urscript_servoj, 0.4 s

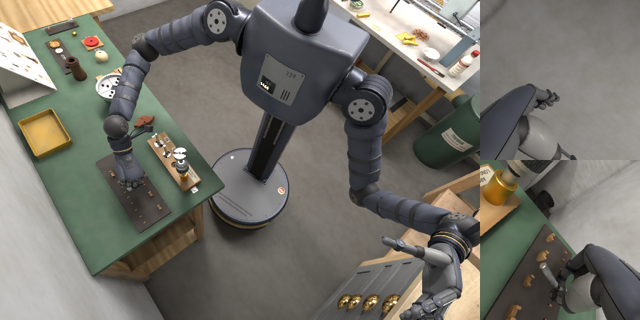R joints 25 54 -43 95 -102 45 122, 524 -267 61, 28 -7 -96, 33 95 2, 0, tips 15 37 125, 17 57 126, 6 44 65, -10 41 57, -21 40 52. L joints 10 30 53 120 90 -68 51, 443 418 512, 53 -84 4, -82 -53 -23, 96, tips 15 12 123, 21 -106 124, 4 -106 125, -13 -107 122, -28 -104 102. Torso joints 801. Base. Camera 657 160 962, -44 -18 -88, -56 82 12
servoj([0.4439, 0.9455, -0.7462, 1.6561, -1.7836, 0.7848, 2.1223]) # right
rq_move(255) # right
set_thumb([0.015, 0.037, 0.125]) # right
set_index([0.017, 0.057, 0.126]) # right
set_middle([0.006, 0.044, 0.065]) # right
set_ring([-0.010, 0.041, 0.057]) # right
set_little([-0.021, 0.040, 0.052]) # right
servoj([0.1703, 0.5312, 0.9196, 2.0888, 1.5762, -1.1817, 0.8827]) # left
rq_move(0) # left
set_thumb([0.015, 0.012, 0.123]) # left
set_index([0.021, -0.106, 0.124]) # left
set_middle([0.004, -0.106, 0.125]) # left
set_ring([-0.013, -0.107, 0.122]) # left
set_little([-0.028, -0.104, 0.102]) # left
set_torso([0.801])
set_base([0.000, 0.000, 0.0000])

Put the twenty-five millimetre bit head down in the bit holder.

servoj([0.4909, 0.9495, -0.7427, 1.6294, -1.5767, 1.0119, 2.2144]) # right
set_thumb([0.016, 0.046, 0.121]) # right
set_index([0.018, 0.047, 0.123]) # right
set_middle([0.006, 0.044, 0.064]) # right
set_ring([-0.010, 0.042, 0.057]) # right
set_little([-0.021, 0.041, 0.051]) # right
set_base([0.000, 0.000, 0.0002])
